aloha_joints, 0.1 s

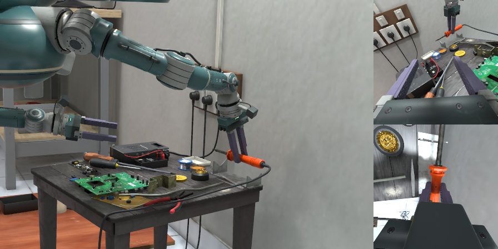R joints 37 62 -40 59 63 -63 -67, 374 -513 73, 25 -18 -95, 80 -51 31, 19. L joints 11 17 -61 93 74 -5 110, 302 -135 120, 45 -88 -14, -88 -42 -23, 80. Torso joints 228. Camera -1234 -921 504, 92 33 -20, 34 -94 3
[0.196, 0.294, -1.058, 1.629, 1.292, -0.086, 1.926, 1.00, 0.649, 1.087, -0.697, 1.021, 1.100, -1.100, -1.168, 0.24, 0.228]

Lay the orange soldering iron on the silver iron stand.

[0.197, 0.294, -1.059, 1.628, 1.293, -0.085, 1.926, 1.00, 0.650, 1.074, -0.699, 1.000, 1.097, -1.087, -1.179, 0.00, 0.228]
